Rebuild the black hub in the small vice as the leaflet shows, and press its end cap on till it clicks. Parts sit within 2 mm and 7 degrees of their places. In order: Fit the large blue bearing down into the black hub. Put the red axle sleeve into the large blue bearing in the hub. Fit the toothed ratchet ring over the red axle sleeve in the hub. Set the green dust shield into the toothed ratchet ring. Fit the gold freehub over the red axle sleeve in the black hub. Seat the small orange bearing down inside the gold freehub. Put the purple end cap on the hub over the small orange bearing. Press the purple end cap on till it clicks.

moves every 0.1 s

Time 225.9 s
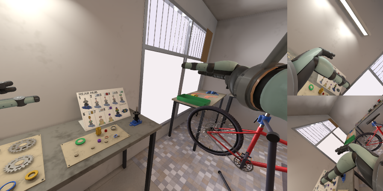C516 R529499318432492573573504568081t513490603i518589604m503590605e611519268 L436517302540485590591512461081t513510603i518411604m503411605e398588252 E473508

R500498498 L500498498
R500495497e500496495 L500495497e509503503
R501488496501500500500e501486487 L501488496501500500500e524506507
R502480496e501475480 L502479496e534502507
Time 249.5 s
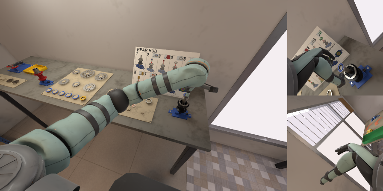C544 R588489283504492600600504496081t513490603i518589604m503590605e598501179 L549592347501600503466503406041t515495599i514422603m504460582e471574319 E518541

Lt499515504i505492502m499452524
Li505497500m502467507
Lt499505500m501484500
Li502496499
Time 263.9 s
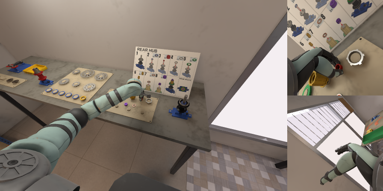C544 R588489283504492600600504496081t513490603i518589604m503590605e599501179 L491631376500600500484500401016t513478605i520451606m506450606e425594312 E518541

L504478497500501500500t501487497i499505499m500502499
L509471494i499506498m500503498
L519469489500502500500m499504498
L530469484500503500500m499505498
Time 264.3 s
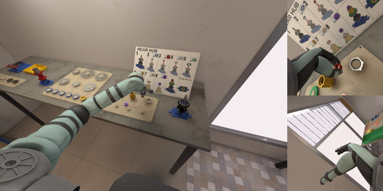C544 R588489283504492600600504496081t513490603i518589604m503590605e599501179 L495620374500600500482500402013t512475605i521451606m505449605e427591315 E518541

L537470481500504500500
L539470480500504500500
L539469479500504500500e531487510
L539469479500504500500e532485509
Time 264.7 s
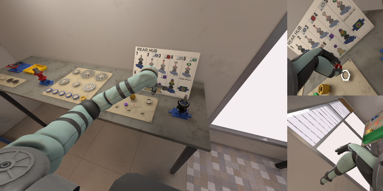C544 R588489283504492600600504496081t513490603i518589604m503590605e598501179 L512607366500600500476500403013t512476605i521451605m505449605e440587319 E518541

L540469479500505500500
L540470479499505500500
L539472479499504500500
L539474479500504499500
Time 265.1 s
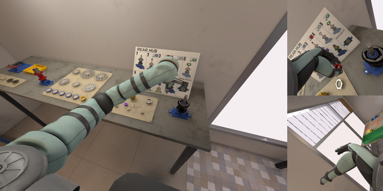C544 R588489283504492600600504496081t513490603i518589604m503590605e598501179 L530595357499600499470499405013t512476605i521451605m505449605e456580321 E518541

L537482480500503499500
L534490482500502500500
L528498484
L522503487500501499500
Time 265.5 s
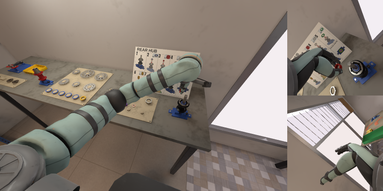C544 R588489283504492600600504496081t513490603i518589604m503590605e598501179 L545590349499600499466499406013t512476605i521451605m505449605e469575319 E518541

L514504492e509497497
L507504495e503495500
hold
hold
